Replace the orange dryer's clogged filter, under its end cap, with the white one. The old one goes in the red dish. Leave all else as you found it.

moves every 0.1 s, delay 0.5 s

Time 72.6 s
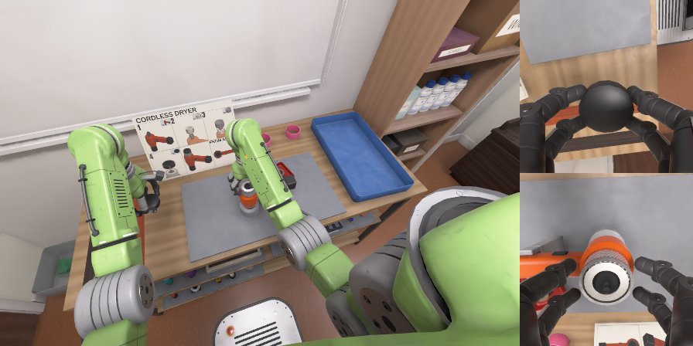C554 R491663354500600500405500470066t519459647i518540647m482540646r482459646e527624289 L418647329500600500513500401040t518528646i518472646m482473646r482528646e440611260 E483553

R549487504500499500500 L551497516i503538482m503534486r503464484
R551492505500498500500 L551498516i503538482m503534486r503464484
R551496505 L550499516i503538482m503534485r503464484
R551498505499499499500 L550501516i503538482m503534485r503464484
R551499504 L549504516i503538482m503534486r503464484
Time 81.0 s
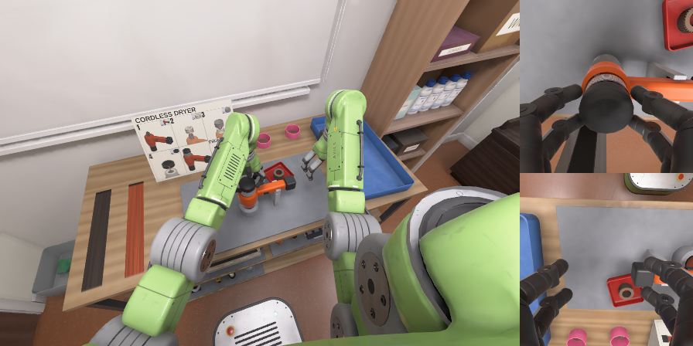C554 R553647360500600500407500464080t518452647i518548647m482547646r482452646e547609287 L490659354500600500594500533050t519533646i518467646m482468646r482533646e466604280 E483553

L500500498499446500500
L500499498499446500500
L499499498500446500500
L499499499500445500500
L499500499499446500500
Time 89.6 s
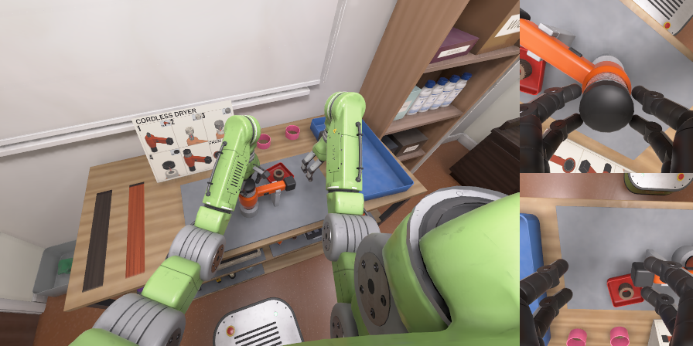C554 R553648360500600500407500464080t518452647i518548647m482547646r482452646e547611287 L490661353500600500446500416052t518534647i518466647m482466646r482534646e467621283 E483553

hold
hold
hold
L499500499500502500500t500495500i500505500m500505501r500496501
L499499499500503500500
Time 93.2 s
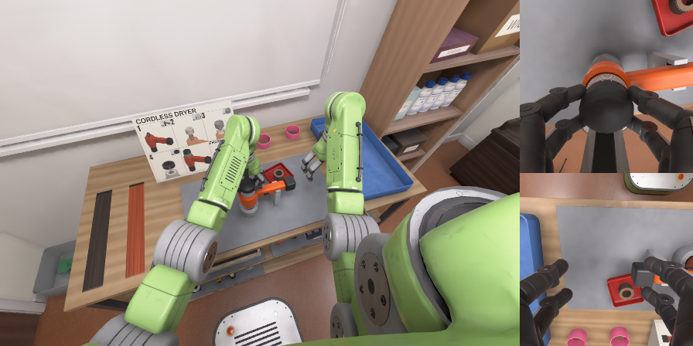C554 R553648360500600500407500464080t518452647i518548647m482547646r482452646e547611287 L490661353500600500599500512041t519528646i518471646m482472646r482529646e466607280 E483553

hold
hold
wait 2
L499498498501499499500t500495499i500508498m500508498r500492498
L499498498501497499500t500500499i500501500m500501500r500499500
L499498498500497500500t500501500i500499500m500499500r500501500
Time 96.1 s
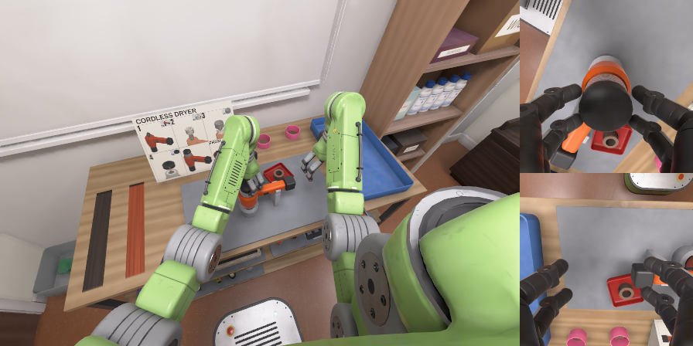C554 R553648360500600500407500464080t518452647i518548647m482547646r482452646e547611287 L490660353500600500427500568052t519534646i518466646m482466646r482534647e467618282 E483553

L499499499500446500500
L500499498500445500500
L499499498500446500500
L499499498500446500500
L499499498500449499500
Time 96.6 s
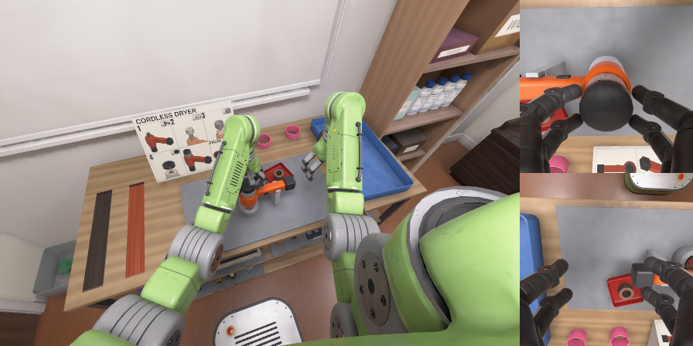C554 R553648360500600500407500464080t518452647i518548647m482547646r482452646e547611287 L490660353500600500404500472052t519534646i518466646m482466646r482534647e467621283 E483553

L499499498500469499500
L499499499500489500500
hold
hold
hold
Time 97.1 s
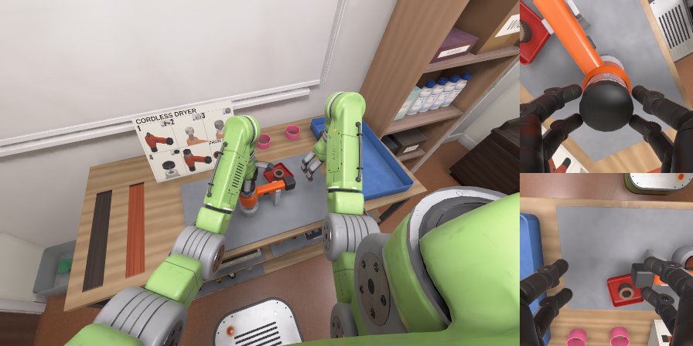C554 R553648360500600500407500464080t518452647i518548647m482547646r482452646e547611287 L490661353500600500485500401052t519534646i518466646m482466646r482534647e468623284 E483553

hold
hold
L499500498
hold
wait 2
L499499499500501500500t500496500i500505500m500505500r500495500
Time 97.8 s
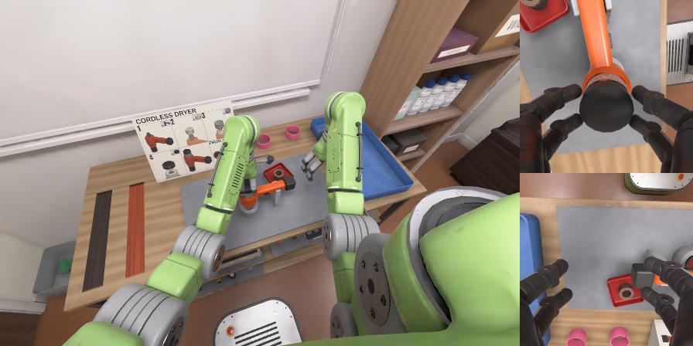C554 R553648360500600500407500464080t518452647i518548647m482547646r482452646e547611287 L490661353500600500513500401052t519534646i518466646m482466646r482534647e468624284 E483553

L499499499500503500500
L499499498500506500500t500496500m500505500r500495500
L499499498500511500500t500496500i500505500m500505500r500495500
L499499498500528500500i500506499m500506499r500494499
L500499498501546500500t499488497i500519495m500519495r500481495
L500499498501554500500t499480493i500530489m500530489r500470489
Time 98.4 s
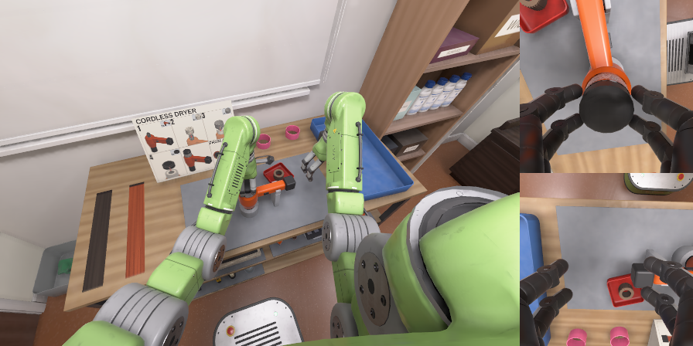C554 R553648360500600500407500464080t518452647i518548647m482547646r482452646e547611287 L490661353500600500512500401048t519532646i518468646m482468647r482532647e468624284 E483553

L499499498500555500500t500478492i500532487m500532487r500468487
L499498499500555500500
L499498499500555500500
L499498498501555500500
L499498498501554499500
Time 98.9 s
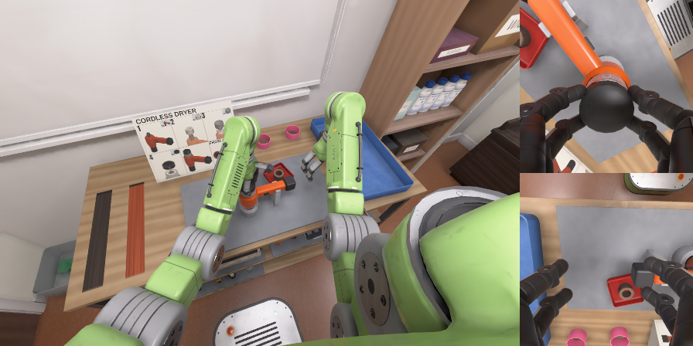C554 R553648360500600500407500464080t518452647i518548647m482547646r482452646e547611287 L490661353500600500470500405042t519529646i518471646m482472647r482528647e467623283 E483553

L499498498500555500500
L499498498500555500500
L500498498501555500500
L499498499501555500500
L499498498500555500500
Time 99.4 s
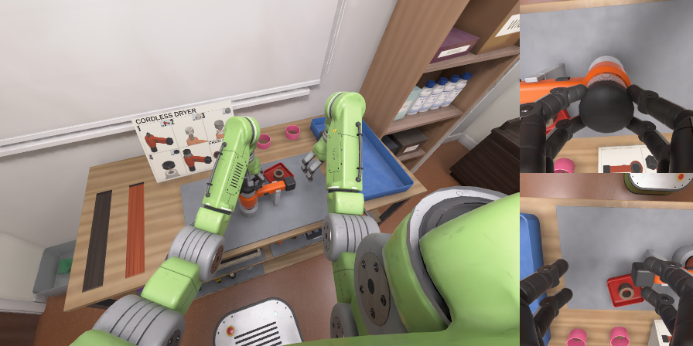C554 R553648360500600500407500464080t518452647i518548647m482547646r482452646e547611287 L490661353500600500401500488039t520528646i518472646m482473646r482527646e467621282 E483553

L499498498500555500500
L499498498501555499500
L499498498501555499500
L499498498501555500500
L500498499501555500500
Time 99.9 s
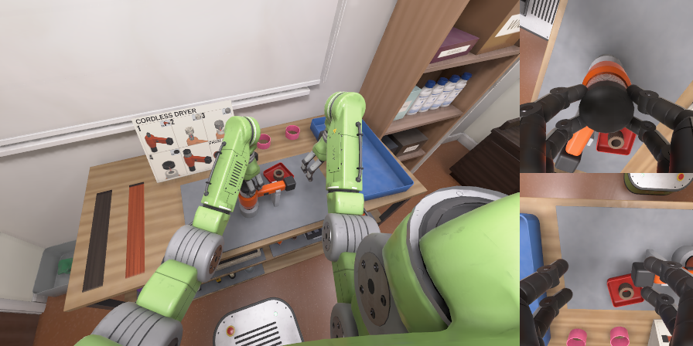C554 R553648360500600500407500464080t518452647i518548647m482547646r482452646e547611287 L490661353500600500440500580039t520528646i518472646m482473646r482527646e467618282 E483553

L500498499500555500500
L499498498500555500500
L499498498501555499500
L499498498501555499500
L500498498500555499500
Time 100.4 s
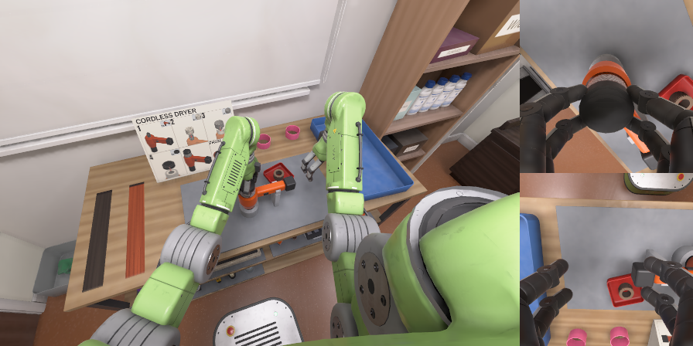C554 R553648360500600500407500464080t518452647i518548647m482547646r482452646e547611287 L490661353500600500539500592039t520528646i518473646m482473646r482527646e467614281 E483553

L500498498500552500500
L500498498501533500500
L501498498500514499500i501532488m501528489r501469488
L501498498500505499500
Lt496481493i501533487m501528489r501469488
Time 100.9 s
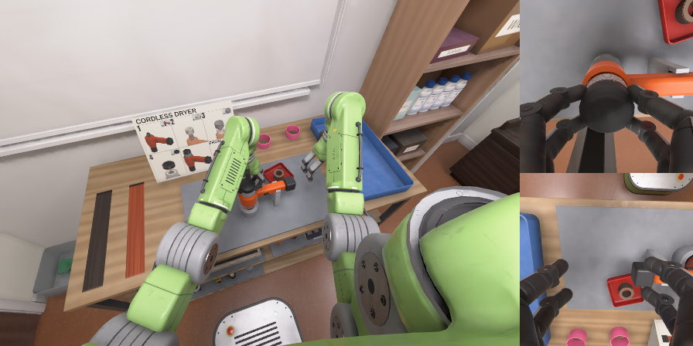C554 R553648360500600500407500464080t518452647i518548647m482547646r482452646e547611287 L490661353500600500599500514039t520528646i518472646m482474646r482527646e466610280 E483553

Lt498485496i501526492m501521493r501476492
L501498497500503500500t499495499i500509498m500508498r500492498
L501498497500502500500t500501500i500499500m500499500r500501500
L500498498500500500500i500499500
L500498498500499500500t500502500i500499500m500499500r500502500
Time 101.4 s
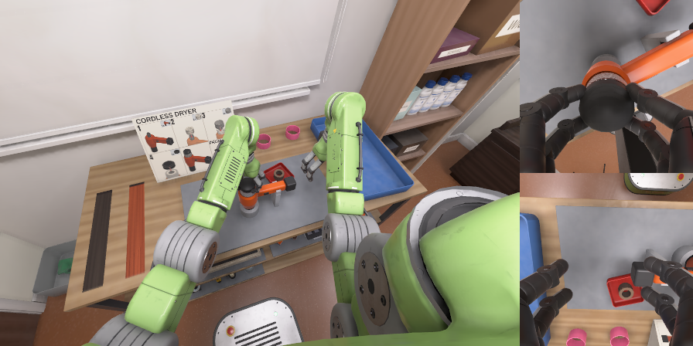C554 R553648360500600500407500464080t518452647i518548647m482547646r482452646e547611287 L490661353500600500597500477039t522527645i518472646m482475646r482527646e467608280 E483553

L500499499500499500500t500502500i500499500m500499500r500502500
L500498499500499500500t499506500i500496500m500494500r500506500
L499494499t498512500i500489500m500486500r500511500
L499488498500499500500t498516501i500484500m500480500r500516501
L497479497500498500500t498518501i500482500m500481500r500518501
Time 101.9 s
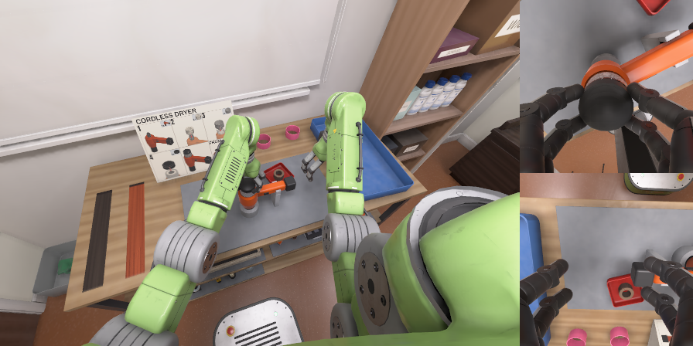C554 R553648360500600500407500464080t518452647i518548647m482547646r482452646e547611287 L490661353500600500598500479044t522529646i518469646m482472646r482529646e467608280 E483553

L494472495500496500500i500488500r500514500
L481471487500492500500
L467476478500489500500
L458485472500487500500
L455494470499487500500
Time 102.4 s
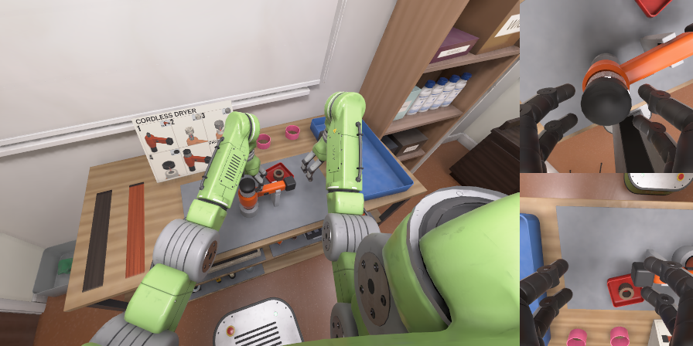C554 R553648360500600500407500464080t518452647i518548647m482547646r482452646e547611287 L490657353500600500598500481072t520544647i518456647m482456647r482542647e466606280 E483553

L454501469498487500500
L455504470499487501500
L459505473499488501500e486512477
R500499499 L464504477498489501500
L474503483498492501500
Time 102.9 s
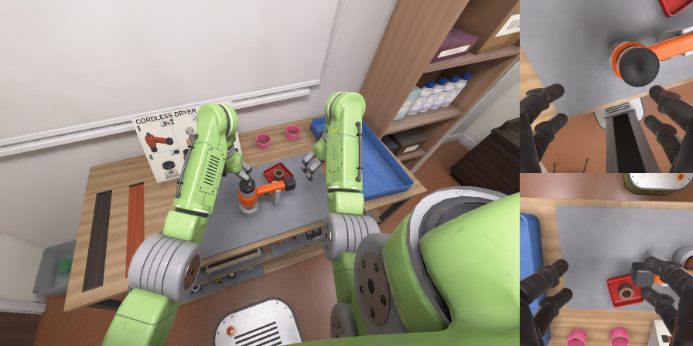C554 R553648360500600500407500464080t518452647i518548647m482547646r482452646e547611287 L477646345500600501600500496090t519553647i518447647m482447646r482553647e460603272 E483553

L483502488499495501500
L491502493
hold
hold
L500500499
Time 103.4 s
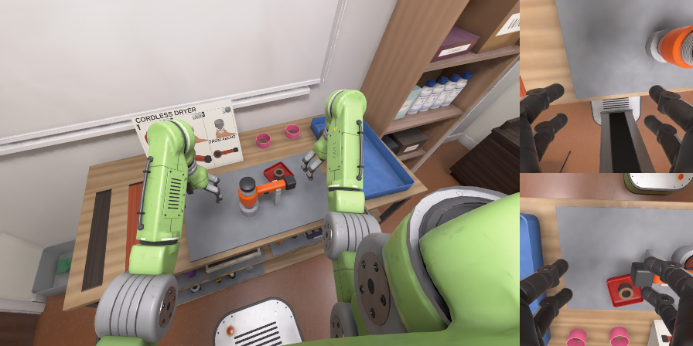C554 R553646361500600500407500464080t518452647i518548647m482547646r482452646e547610288 L454646331500600501598499521090t519553647i518447647m482447646r482553647e451607258 E483553

hold
hold
hold
L500500499
hold
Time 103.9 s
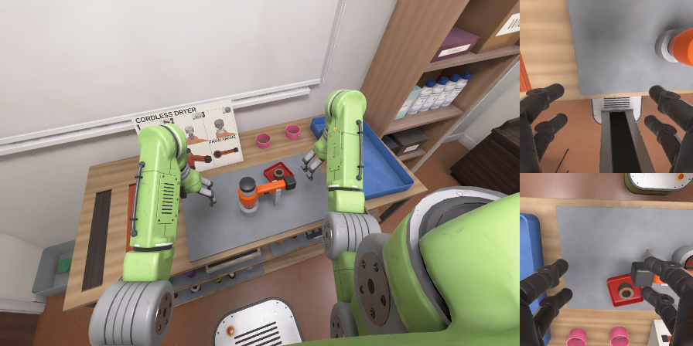C554 R553647360500600500407500464080t518452647i518548647m482547646r482452646e547610288 L450646328500600500597500523090t519553647i518447647m482447646r482553647e450607255 E483553

hold
hold
hold
hold
hold
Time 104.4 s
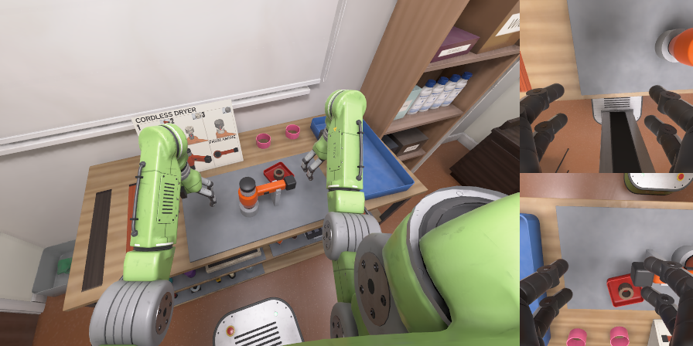C554 R553647360500600500407500464080t518452647i518548647m482547646r482452646e547610288 L450647328500600500597500523090t519553647i518447647m482447646r482553647e450607255 E483553

hold
hold
hold
hold
hold
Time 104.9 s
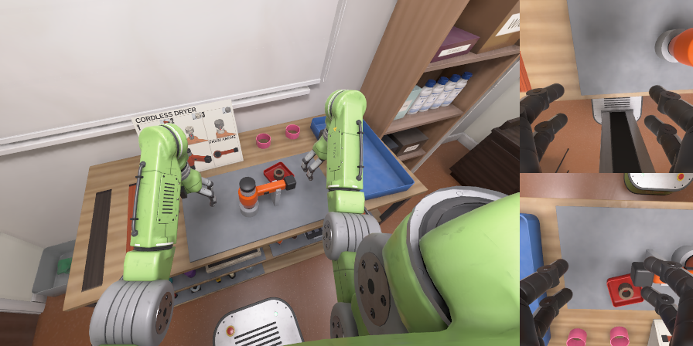C554 R553647360500600500407500464080t518452647i518548647m482547646r482452646e547610288 L450647329500600500597500523090t519553647i518447647m482447646r482553647e450608255 E483553

done
